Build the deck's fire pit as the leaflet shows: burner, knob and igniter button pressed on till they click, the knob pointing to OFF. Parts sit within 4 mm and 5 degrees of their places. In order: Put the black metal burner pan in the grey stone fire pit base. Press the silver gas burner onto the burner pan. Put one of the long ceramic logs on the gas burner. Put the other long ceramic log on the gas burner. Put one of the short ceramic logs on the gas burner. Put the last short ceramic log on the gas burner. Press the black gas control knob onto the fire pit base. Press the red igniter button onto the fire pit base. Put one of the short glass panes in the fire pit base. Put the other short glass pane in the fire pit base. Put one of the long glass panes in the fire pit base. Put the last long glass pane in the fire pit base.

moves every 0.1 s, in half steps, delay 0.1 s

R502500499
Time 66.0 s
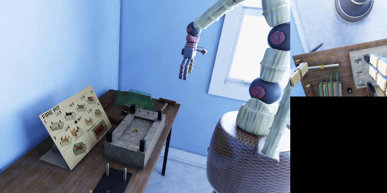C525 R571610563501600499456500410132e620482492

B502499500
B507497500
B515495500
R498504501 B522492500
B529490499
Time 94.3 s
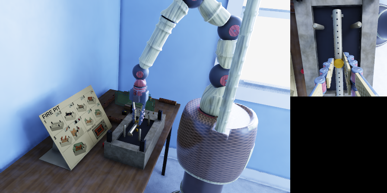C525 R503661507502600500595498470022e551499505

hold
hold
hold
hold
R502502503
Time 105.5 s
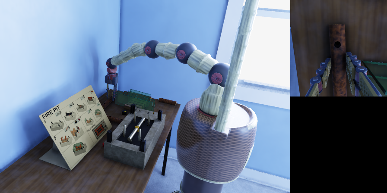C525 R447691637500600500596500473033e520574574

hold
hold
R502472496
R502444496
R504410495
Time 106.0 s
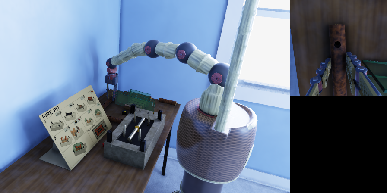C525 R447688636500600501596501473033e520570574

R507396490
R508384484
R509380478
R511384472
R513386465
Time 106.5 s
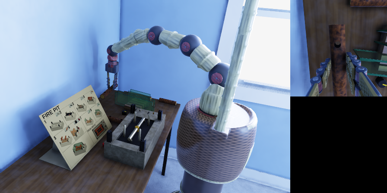C525 R449661633499600501596501473033e525546569

R518390454499502498500
R522392446
R526400435
R529408425
R533420415
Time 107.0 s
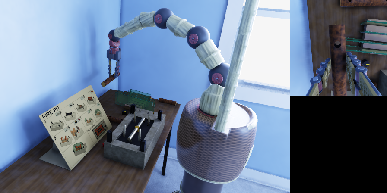C525 R454634621499600501596501472033e533522557

R537432407
R540446397
R540456394
R542470390
R544480389497502500500
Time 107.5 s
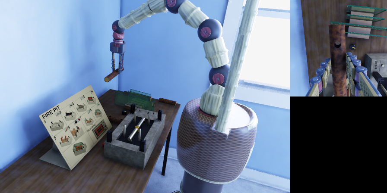C525 R463619597499600502596501472033e545502541

R546490388
R545494388
R545498388
R546500388
R546502388
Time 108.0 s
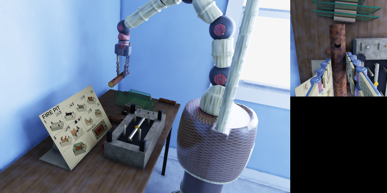C525 R475617568499600502596501471033e557492525

R544504389499502498500
R545506391
R545512391
R545526393
R543540397
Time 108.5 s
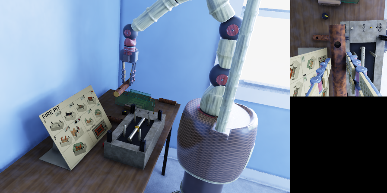C525 R486618540500600502595501470033e568486513

R538560408
R532576420
R524594442
R517600462
R508586481
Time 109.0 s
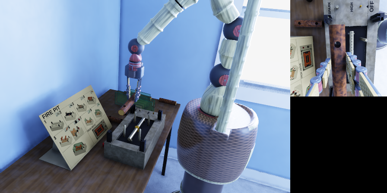C525 R494636520500600502595500470033e563491508

R505564494
R504532499
R506512501
hold
R503500500
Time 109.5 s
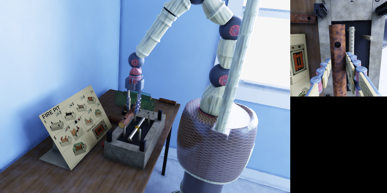C525 R495647518500600501595500470033e558494509

hold
hold
R501502502
R501502504
hold
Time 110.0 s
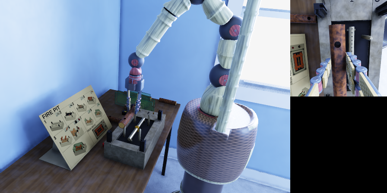C525 R494648518500600501595500470033e557494509

hold
hold
R505500504498502501500
R509502508498504501500
R506504508
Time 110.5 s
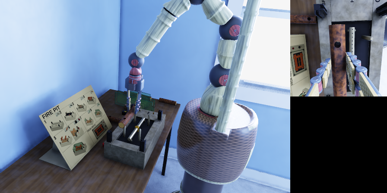C525 R495648519500600501595501469033e557494510

R504506505
R503510500
R503516500
R503520500498500501500
R503524500
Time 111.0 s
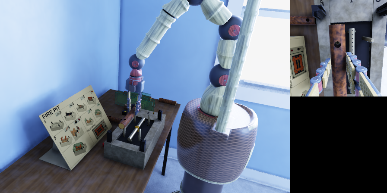C525 R495651520500600501595500468033e555496510

R503534500
R501546502
R503554500
R503554500
R503546500
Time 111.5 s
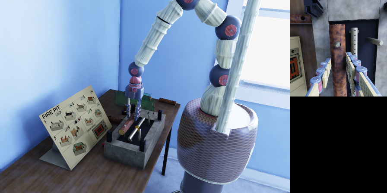C525 R495663520500600500595500468033e547502512

R503534500
R503524500
R503514500
hold
R503502500
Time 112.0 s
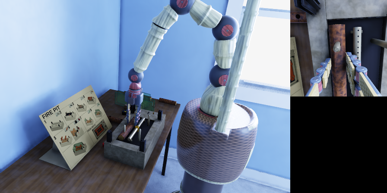C525 R495668520500600501595501468033e543506512

hold
hold
R501504502500500500510
R501504502500500500507
hold
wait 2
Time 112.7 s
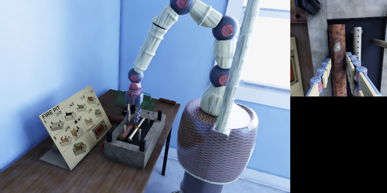C525 R495668520500600501595500469034e543506512

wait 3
R503500500
R503500500
hold
R504500499
hold
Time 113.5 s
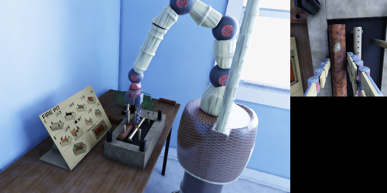C525 R495669520500600501595500468040e543506512

hold
hold
R503478500
R502450503
R504420515500504500500
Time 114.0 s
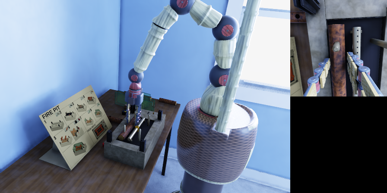C525 R495666520500600501595500468040e546503512

R508412534500508500500
R508424567500516500500
R510450596500524500503
R510478616499532498500
R511498620499536498504
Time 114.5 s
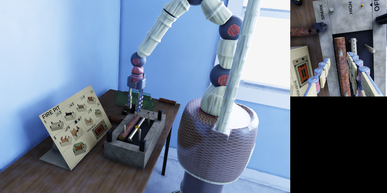C525 R496648534499600500590501456040e557495518

R513508620502538499500
R513510620503540500500
R515510622502540499500
R513510623502540499505
R513510623502540499500
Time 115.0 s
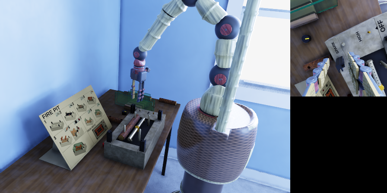C525 R498649565500600499570500429045e556499533

R513512620503540500503
R513510620503540500500
R513510620503540500503
R512510622503540500500
R512512622503538500500
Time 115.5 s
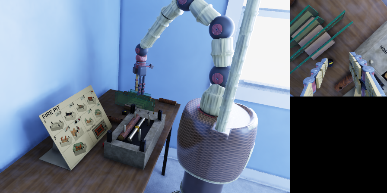C525 R501651595500600500542500409053e554506549

R512510622503538500500
R512510619500538500500
R512510619500540500500
R513512616503540500503
R513516616503538500500
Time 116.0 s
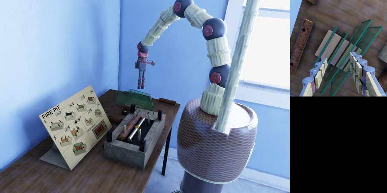C525 R503654626500600499508499400053e554517566

R511524614503538500500
R511540607503538500500
R508558597503536500500
R507578575503528500500
R505590554503520500500
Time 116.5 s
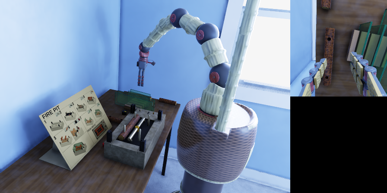C525 R505663654500600499476499403056e552535583

R503582528503510500500
R500560510
R500532500
hold
hold
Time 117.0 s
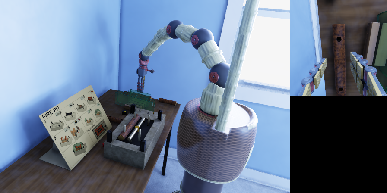C525 R506679660500600500469500405056e551546588

hold
hold
hold
R499500496
R498500494
hold
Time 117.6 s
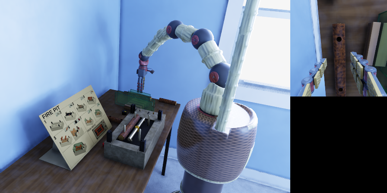C525 R505679660500600500470500405056e550546588

hold
hold
R506518495500502500497
R510536493500502500489
R510550493
R503548498
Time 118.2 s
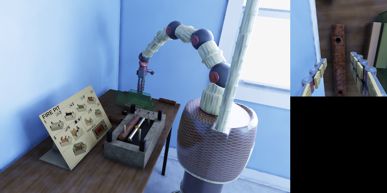C525 R506683659500600500469500405056e550549589

R502540499
R502528496
R500514497
hold
hold
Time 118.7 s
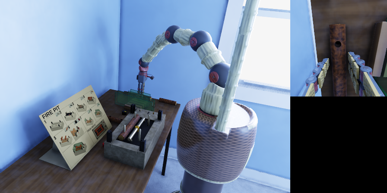C525 R506691659500600500469500405045e549554590

R502500499500500500460
R502500496500500500460
R502500496500500500460
hold
hold
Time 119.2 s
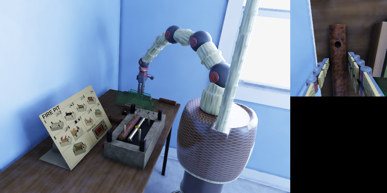C525 R507691659500600500469500405040e549554590

R502500499500500500460
hold
hold
hold
hold
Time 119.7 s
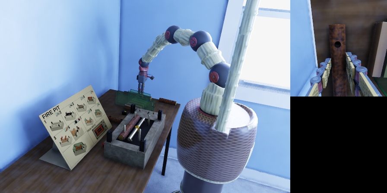C525 R507691659500600500469500405033e549554590

R500500497
hold
hold
R500476497
R501448494
R500414490501494502500
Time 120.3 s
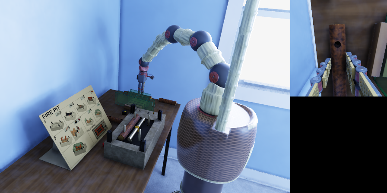C525 R506687659500600500469500405033e550550589

R503398478500488500500
R504390462500480500500
R503394448500474500500
R502404430500468500500
R503416418499466498500
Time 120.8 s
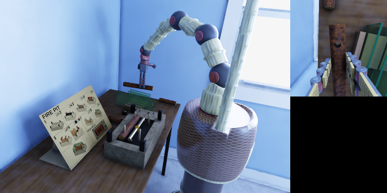C525 R507661649499600501487501401033e554527578

R505430404497464500500
R507442397497464500500
R507454390499464498500
R507464384499464498500
R505474381497464500500
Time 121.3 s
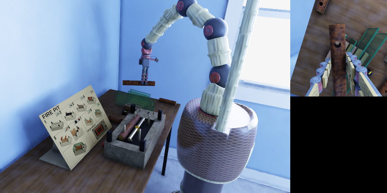C525 R509647623500600501518501402033e559509559

R505480381497464500500
R506488382499464498500
R507492380500464500500
R507494377498464501500
R507494380497464500500
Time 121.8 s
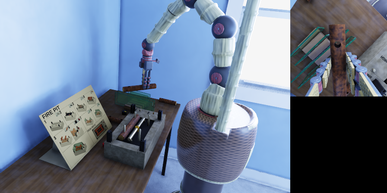C525 R510643593500600501548501412033e563498541

R508494381497464500500
R507496380497464500500
R507494380498464501500
R508494381498464501500
R508494381497464500500
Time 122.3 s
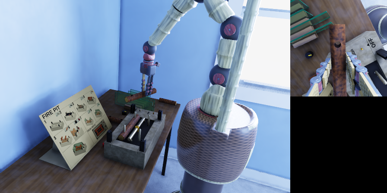C525 R512641563500600501573501432033e569491525

R506494382497464500500
R506494382497464500500
R508494381497464500500
R508494381497466500500
R507498384496470501500
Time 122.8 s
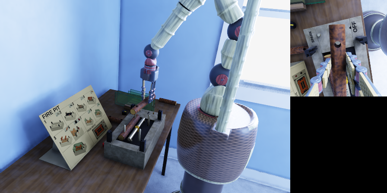C525 R514639530501600502592500460033e575487512

R507510390496478501500
R506524402496484501500
R505538436
R504542472e462514496
R502530493e471508502
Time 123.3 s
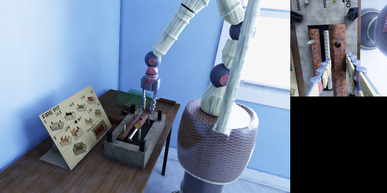C525 R515645513501600501595500469033e572489506

Re490502500
hold
hold
hold
hold
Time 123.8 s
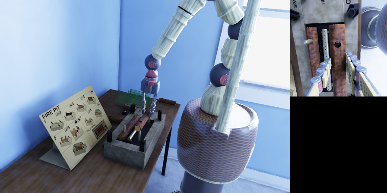C525 R515647513500600500595500469033e571489506

R502502503
R504502505
hold
hold
hold
R500504500500498500500
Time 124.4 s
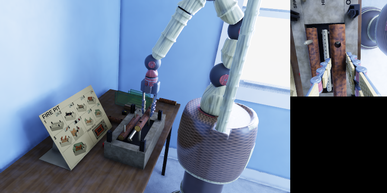C525 R515647513500600500595500469033e570489507

R500510500500496500500
R501514502
R503516500
R503520500
R503526500
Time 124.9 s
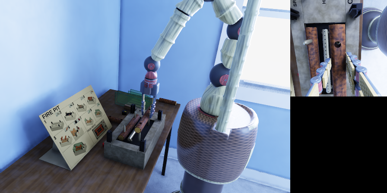C525 R515650513501600500595499470033e567491507

R503536500
R503546500
R503552500
R503554500
R501546502
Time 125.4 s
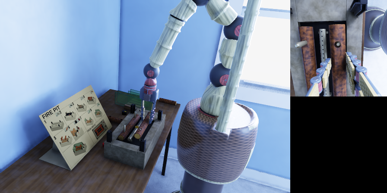C525 R515661513501600500595499470033e557498508

R503536500
R503522500
R503514500
hold
R504504502
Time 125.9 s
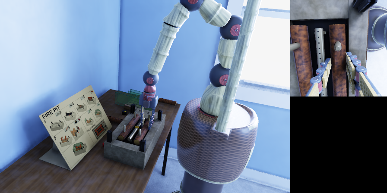C525 R515668513500600500595500470033e552501509

hold
hold
R503504500500500500510
R503504500500500500507
hold
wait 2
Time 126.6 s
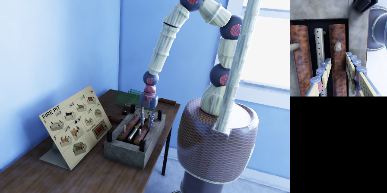C525 R515668513500600500596499470038e552502509

hold
hold
hold
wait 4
R504476502
R505450504
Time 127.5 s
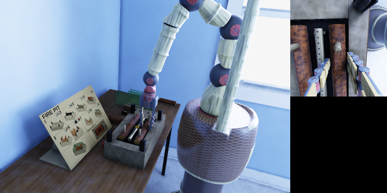C525 R515667513501600500596499470040e553501509

R509422516501504502500
R517414532500508500500
R524428565500518500500
R532454591499526498503
R538484609500534497503
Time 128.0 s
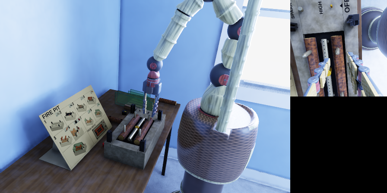C525 R520649525500600499592500460040e571490511

R540500615502538499500
R541510614502540499500
R541510614502540499505
R543510616503542498500
R544510617504542499504
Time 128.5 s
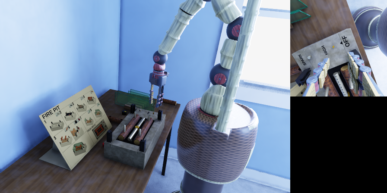C525 R529650553500600499573499431043e573491524

R542510616504542499500
R543510616502540499506
R542510616502540499500
R543512616504542499500
R541512614504542499500
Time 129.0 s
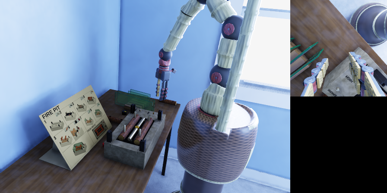C525 R539652583500600499544499410049e574495539

R541510614502540499504
R541510614502540499500
R541510614503542498500
R543510613503542498500
R542512611502542499500
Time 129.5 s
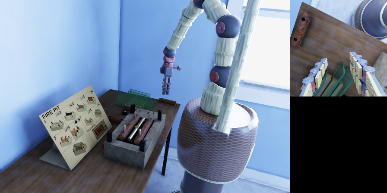C525 R548654612500600499510499400053e577501555

R540516613503540500500
R540524610503540500500
R538542604502540499500
R534560595502538499500
R527580575503528498500
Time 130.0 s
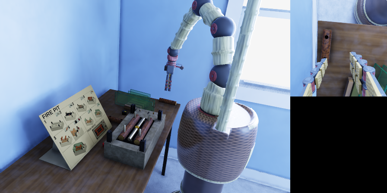C525 R557662639500600498475499403053e580514574

R520590553504520499500
R512582526503512500500
R506562511503506500500
R503534500
R500514497
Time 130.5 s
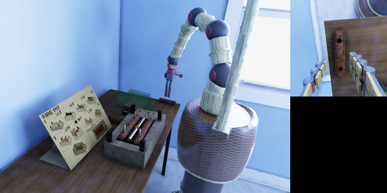C525 R560679647500600499466499406053e579527585

hold
hold
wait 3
R499500496
hold
hold
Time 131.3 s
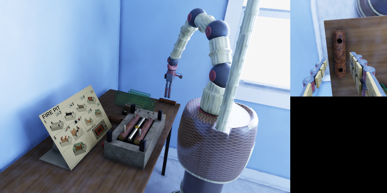C525 R560679646500600500466500406053e579527585

hold
R504518495
R506538491500500500490
R506550491
R500546497
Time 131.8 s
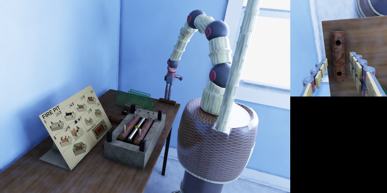C525 R561685645500600500466500406053e578531587

R502538499
R500530497
R500516497
hold
hold
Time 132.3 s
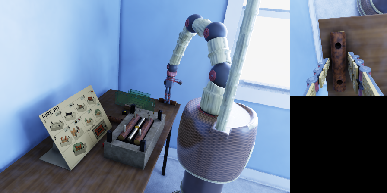C525 R560692645500600500466500406043e577535589

R502500496501500502460
R502500499501500502460
R502500499500500500460
hold
hold
